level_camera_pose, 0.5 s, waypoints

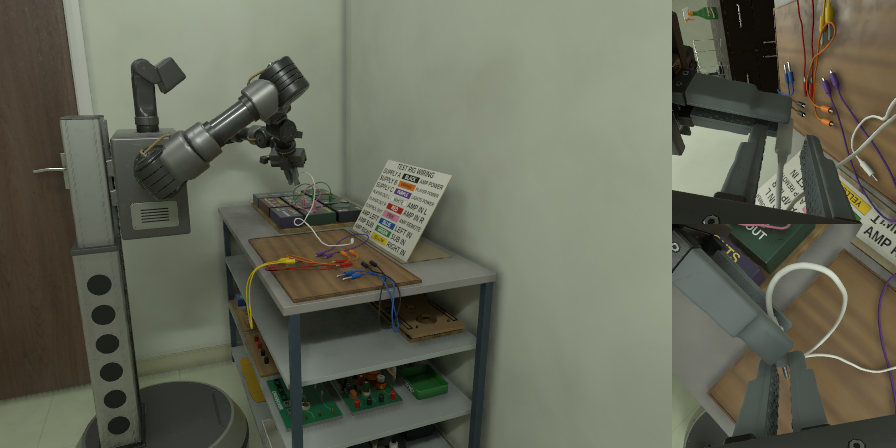R -146 277 1629, 12 87 47, 97 -1 -24, 10. L -141 272 1659, 31 43 -85, 13 87 48, 28. Base. Camera 501, 0 26 97, 100 0 0
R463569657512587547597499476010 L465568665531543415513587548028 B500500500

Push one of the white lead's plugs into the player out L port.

R463569657512587547597499476000 L464568665531543415513587548000
